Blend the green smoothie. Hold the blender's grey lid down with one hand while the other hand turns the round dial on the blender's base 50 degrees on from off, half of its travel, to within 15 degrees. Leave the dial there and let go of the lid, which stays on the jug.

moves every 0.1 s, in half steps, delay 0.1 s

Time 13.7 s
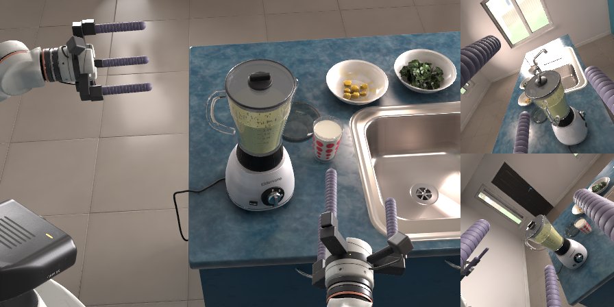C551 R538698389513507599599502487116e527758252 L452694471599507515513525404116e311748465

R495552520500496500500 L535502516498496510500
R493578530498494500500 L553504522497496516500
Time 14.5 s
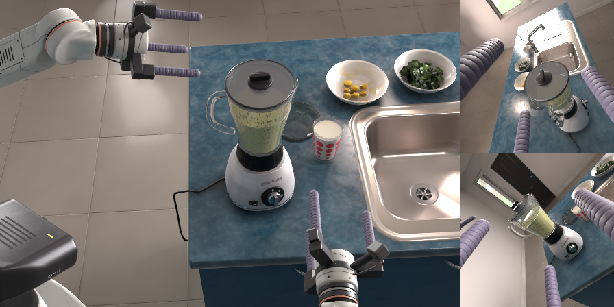C551 R535736405503509600600501497112e526765250 L478698482591536520512524404108e334723470

R488592541496490500500 L557514525497492522500
R488592541496492500495 L555516525497494524495
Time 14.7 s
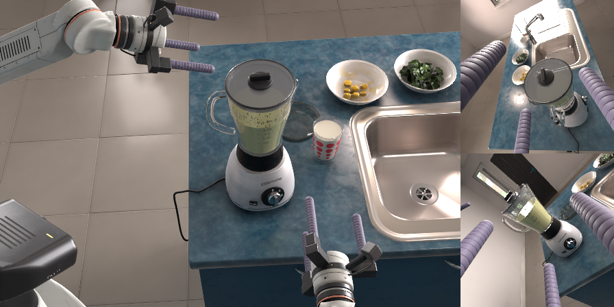C551 R534747410499511599600501501107e527764252 L485700485587544522512523404102e342717469

R486590543498492500500 L549518524497494524500
R486588545498490498495 L545518522497492522494
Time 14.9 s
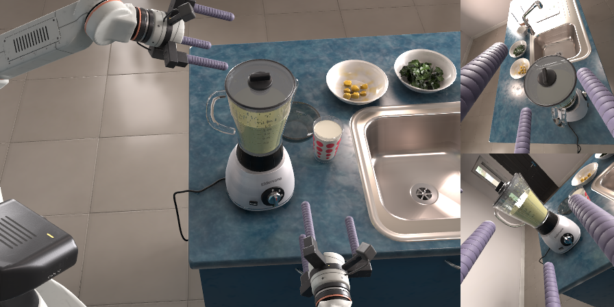C551 R533754414497512599600501503102e528764253 L490701487583551523512523403097e347714469

R486582543496490498500 L539518518497492522500
R484572537496492500500 L531516515497494520500
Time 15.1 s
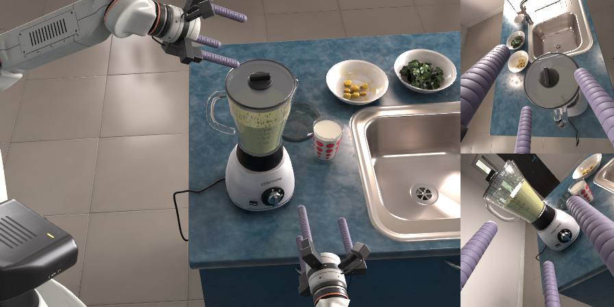C551 R532765419493513599600500507097e531762257 L495704490578558524513523404091e355709468

R486562533498494500494 L525514513497496516495
R487552529498494500500 L520512511497496514500
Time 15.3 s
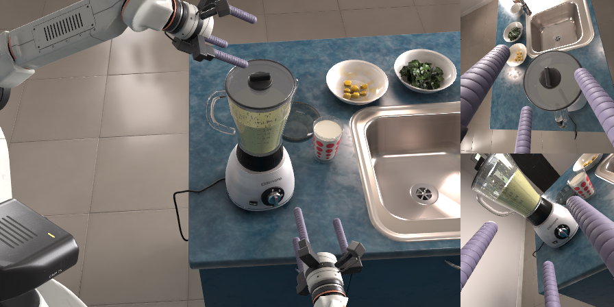C551 R530772423490514599600500510092e534760261 L499706491573564525513523403087e362706466

R489542526498494500500 L514510509497496512500
R491538522498494500500 L510510506500496510500
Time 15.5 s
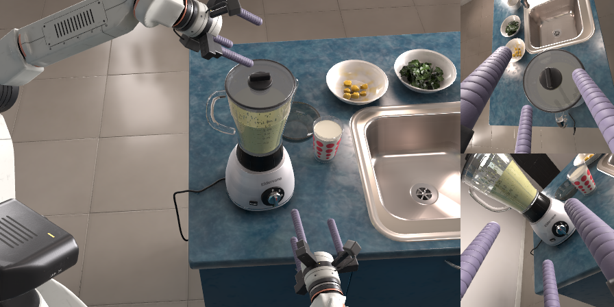C551 R529779427488515598599500512091e537761266 L502707493568569525513522403086e369703464

R489536524500494500500e517522533 L510508506500498510500
R489542528500494498493 L512510507498498510494
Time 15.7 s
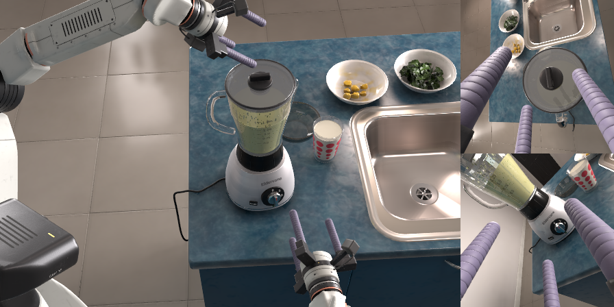C551 R529783429485515598599500515091e539763269 L503709494565572525513522403086e372702463

R487548531498494498500 L512514507497496512500
R487548531498494500500 L512516509497496512500
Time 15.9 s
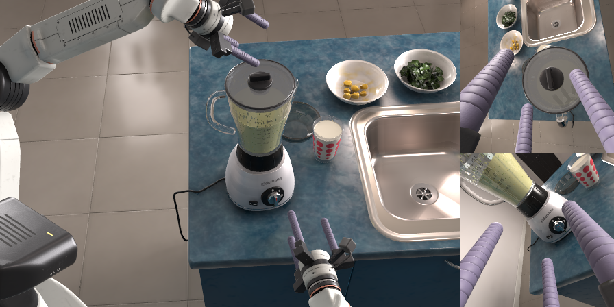C551 R527788433483516597599500517084e541766273 L505710495561575525513522403080e376701462

R487544531498492500493 L512512509499496512496
R484556541496490498500e518544555 L512518509497496516500
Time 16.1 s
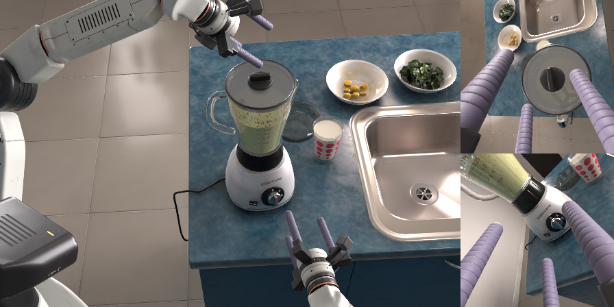C551 R527792436481516597598500519079e541768275 L506712495558577525513522403076e378700461

R479568555496488498497e519550569 L516524509497494522500
R477572565496488500500e516554581 L516530511497494524500
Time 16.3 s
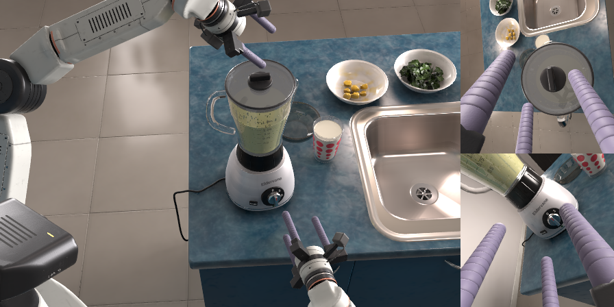C551 R524801443476518595597500525074e544776285 L509715497550583525514521403076e388700458

R475570567496488500500e510556583 L514530509497494524500
R475558563498492498500e507544574 L506528506497494520500
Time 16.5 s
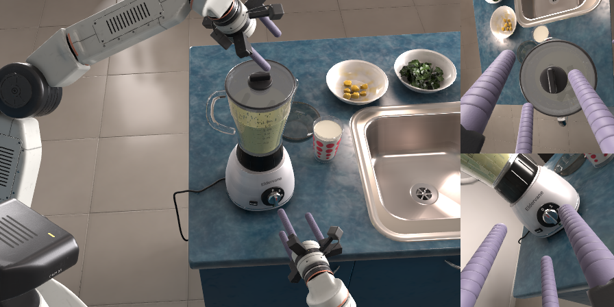C551 R523808448472519594596500528074e545779289 L510718498544586525514521403076e392700456

R478542553 L500522504497494516500
R482526539 L498518502
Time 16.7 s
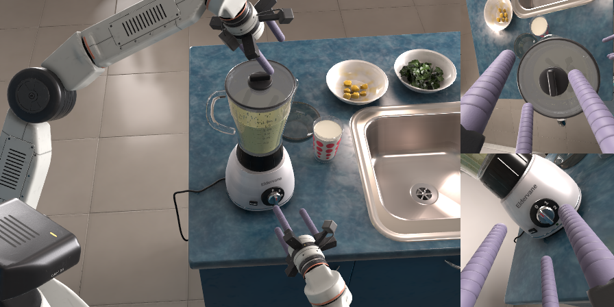C551 R520814456470519593595500531074e546785297 L512721498537590525514521403076e400700453

R487514527 L500516500500500502500
R491506516 L496510502
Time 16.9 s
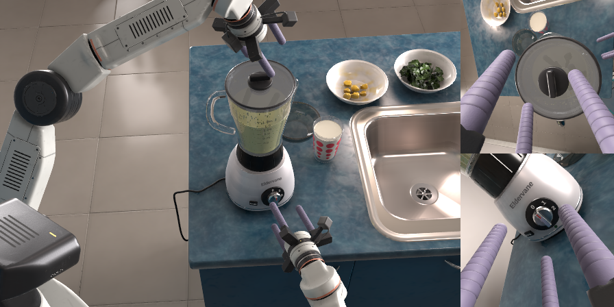C551 R518817460470519593595500531074e546788304 L512724499534591525514521403076e403701452

hold
hold
